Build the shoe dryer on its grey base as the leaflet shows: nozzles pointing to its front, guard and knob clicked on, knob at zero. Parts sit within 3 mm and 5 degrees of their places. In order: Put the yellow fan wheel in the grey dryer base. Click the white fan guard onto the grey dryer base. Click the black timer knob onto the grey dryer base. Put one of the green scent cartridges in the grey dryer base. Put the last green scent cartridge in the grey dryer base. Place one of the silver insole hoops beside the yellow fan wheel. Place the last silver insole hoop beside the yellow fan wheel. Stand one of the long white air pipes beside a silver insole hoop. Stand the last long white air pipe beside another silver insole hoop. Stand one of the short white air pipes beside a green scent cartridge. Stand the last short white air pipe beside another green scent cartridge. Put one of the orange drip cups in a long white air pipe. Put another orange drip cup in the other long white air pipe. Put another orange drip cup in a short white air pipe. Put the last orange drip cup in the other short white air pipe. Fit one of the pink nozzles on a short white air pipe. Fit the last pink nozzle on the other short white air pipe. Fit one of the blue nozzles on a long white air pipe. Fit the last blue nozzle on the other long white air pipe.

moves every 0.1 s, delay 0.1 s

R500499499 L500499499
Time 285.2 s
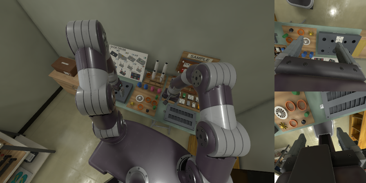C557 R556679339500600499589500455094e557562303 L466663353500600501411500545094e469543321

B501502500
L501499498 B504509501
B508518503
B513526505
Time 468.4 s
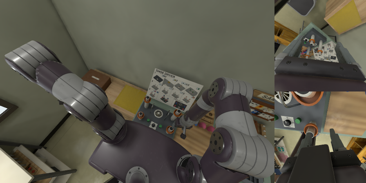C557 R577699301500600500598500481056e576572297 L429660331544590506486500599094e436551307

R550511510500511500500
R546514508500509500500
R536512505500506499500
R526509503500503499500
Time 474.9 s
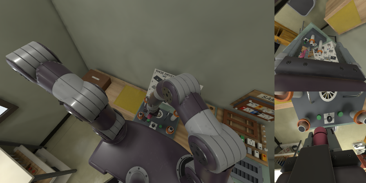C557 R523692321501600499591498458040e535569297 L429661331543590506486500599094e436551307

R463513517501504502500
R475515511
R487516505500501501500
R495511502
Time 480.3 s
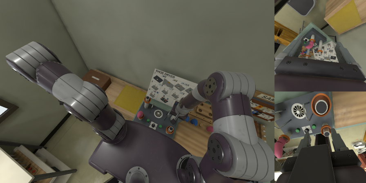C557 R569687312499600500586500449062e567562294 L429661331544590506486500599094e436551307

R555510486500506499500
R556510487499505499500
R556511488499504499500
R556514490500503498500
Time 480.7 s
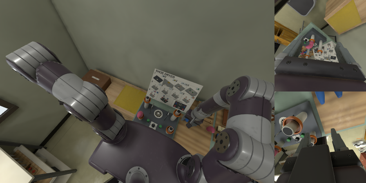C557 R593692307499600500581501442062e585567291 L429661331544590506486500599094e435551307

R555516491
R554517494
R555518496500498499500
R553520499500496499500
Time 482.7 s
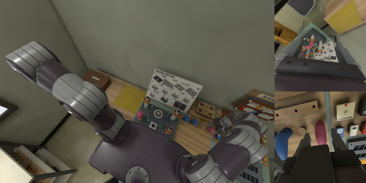C557 R657731308500600499589500454062e621619283 L429661331543590506486500599094e435551307

R500522499
R500517499
R500512499
R500506499
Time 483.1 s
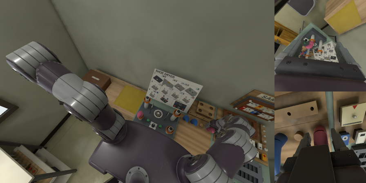C557 R657741307499600499589500454062e620631282 L429661331543590506486500599094e435551307

hold
hold
R499499500500499500460
R499499500500499500460
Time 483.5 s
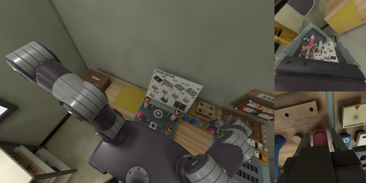C557 R657743307500600500589500454062e619633282 L429661331543590506486500599094e435551307

R500499499500500500460
R500499499500500500490
R500499499500500500490
R500499499500500500490
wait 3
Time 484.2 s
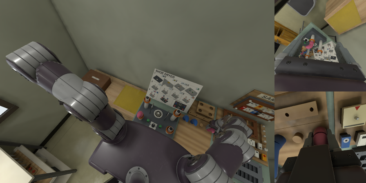C557 R657743307500600499589500454040e619633282 L429661331543590506486500599094e435551307

hold
R499485500
R499470500
R494458499500501500500
R486454498500502500500
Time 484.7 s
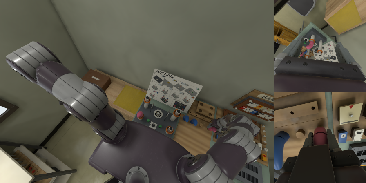C557 R656735307500600500589500454040e620625283 L429661331543590506486500599094e435551307

R474456497500503501500
R463462496500505501500
R455471495499506501500
R449477495499506501500
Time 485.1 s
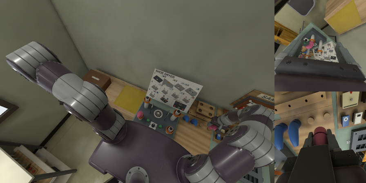C557 R644717307501600500586499449040e617601285 L429661331543590506486500599094e435551307

R447483495500505502500
R446486494500504502500
R446487494500503501500
R446487495500502501500
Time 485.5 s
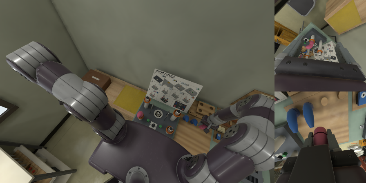C557 R621710305501600500582499443040e607587289 L429661331543590506486500599094e435551307

R446487495
R446487494
R444487494500499501500
R445487494500497501500
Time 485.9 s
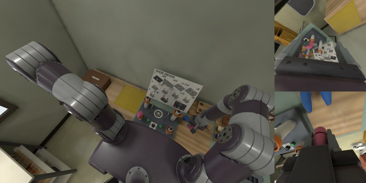C557 R598704303501600500581500442040e594579292 L429661331543590506486500599094e435551307

R446487494499495500500
R448487495499493500500
R453490496500493501500
R460494497500493502500
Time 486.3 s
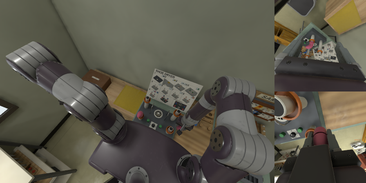C557 R575699300502600500586498449040e576572297 L429661331543590506486500599094e436551307

R473502497500495502500
R486510498500497501500
R495508499
hold
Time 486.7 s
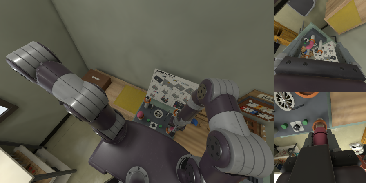C557 R565701300500600499589499455040e565573297 L429661331544590506486500599094e436551307

hold
R500500499
hold
R499501497
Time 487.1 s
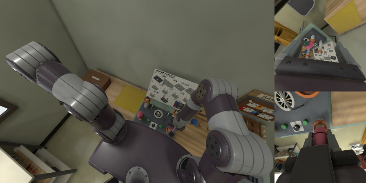C557 R565701300500600500589500454040e565574297 L429661331544590506486500599094e436551307

R498502496500501500500
R499503497
R500503499
R501504499
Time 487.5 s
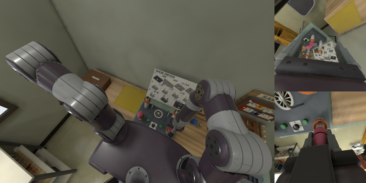C557 R564702299500600499589499454040e564575298 L429661331544590506486500599094e436551307

R501505499
R501505499
R500504499
R500505499
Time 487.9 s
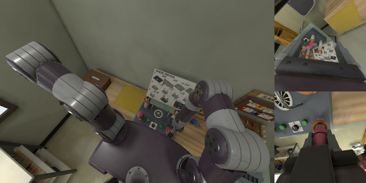C557 R564704299500600499589500454040e564577299 L429661331544590506486500599094e436551307

R501505499
R501505499
R501505499
R500505499
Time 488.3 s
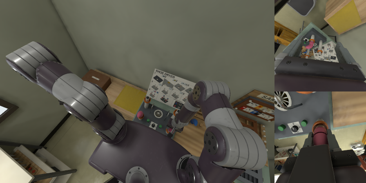C557 R564707299500600499589500454040e564579300 L429661331544590506486500599094e436551307

R500505499
R501505499
R501505500
R500499499
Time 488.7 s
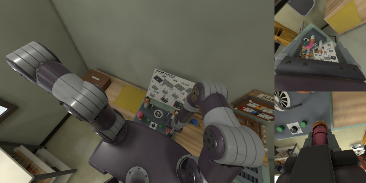C557 R564709299500600499589499454040e565582301 L429661331544590506486500599094e436551307

R501499499
hold
hold
hold
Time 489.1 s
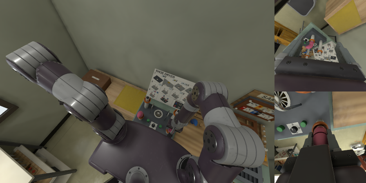C557 R564709299500600499589500454040e564581301 L429661331544590506486500599094e436551307

hold
R500500499500500500525
hold
hold
hold
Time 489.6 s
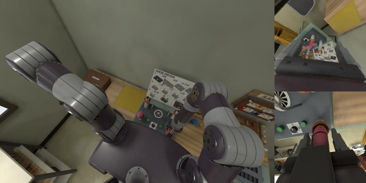C557 R564709299500600499589499454065e564581301 L429661331544590506486500599094e436551307

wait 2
R501487500
R503473501
R509463504500501500500
R515458509500502500491
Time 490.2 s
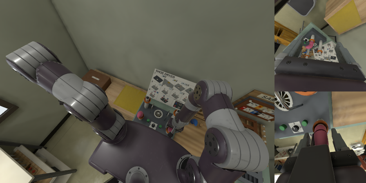C557 R564703299500600500589500454065e564576298 L429661331544590506486500599094e436551307

R523461514500503500500
R531468519500503500500
R537476524499503500500
R541483527
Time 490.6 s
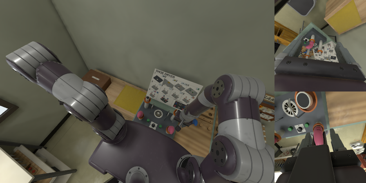C557 R574687306500600501587500451056e571561291 L429661331544590506486500599094e436551308

R542492528
R543499528500499499500
R542507527500498499500
R540515526500498499500
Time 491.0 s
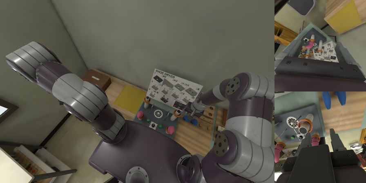C557 R591683318499600500586500450056e580562292 L429661331544590506486500599094e435551307

R536525523500497499500
R531533519501497499500
R523540514501498499500
R516545510
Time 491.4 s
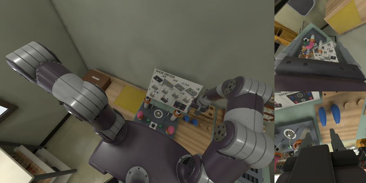C557 R606693328499600499588500453056e590575298 L429661331544590506486500599094e435551307

R509548505501499499500
R505547501
R502539499
R501528499
